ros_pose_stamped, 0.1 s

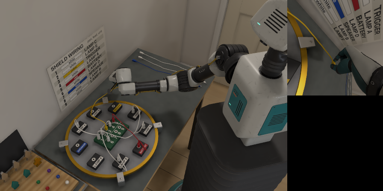R 392 -579 72, -32 -22 -92, 57 -82 0, 0, tips 18 38 124, 16 58 125, 6 45 62, -10 42 56, -22 42 51. Base. Camera 525 516 1142, -17 -67 -72, -97 24 0
pose: {position: {x: 0.3920, y: -0.5793, z: 0.0715}, orientation: {x: 0.935, y: 0.294, z: -0.192, w: 0.059}}
gripper: {position: 0.0000}
thumb: {thumb_x: 0.0175, thumb_y: 0.0378, thumb_z: 0.1243}
index: {index_x: 0.0158, index_y: 0.0585, index_z: 0.1252}
middle: {middle_x: 0.0062, middle_y: 0.0453, middle_z: 0.0624}
ring: {ring_x: -0.0099, ring_y: 0.0424, ring_z: 0.0558}
little: {little_x: -0.0220, little_y: 0.0419, little_z: 0.0507}
base: {forward: 0.0000, left: 0.0000, turn_left: 0.000}

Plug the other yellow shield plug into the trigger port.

pose: {position: {x: 0.3993, y: -0.5749, z: 0.1104}, orientation: {x: 0.933, y: 0.315, z: -0.169, w: 0.035}}
thumb: {thumb_x: 0.0199, thumb_y: 0.0623, thumb_z: 0.1141}
index: {index_x: 0.0198, index_y: 0.0353, index_z: 0.1151}
middle: {middle_x: 0.0062, middle_y: 0.0446, middle_z: 0.0633}
ring: {ring_x: -0.0100, ring_y: 0.0426, ring_z: 0.0556}
little: {little_x: -0.0217, little_y: 0.0419, little_z: 0.0506}
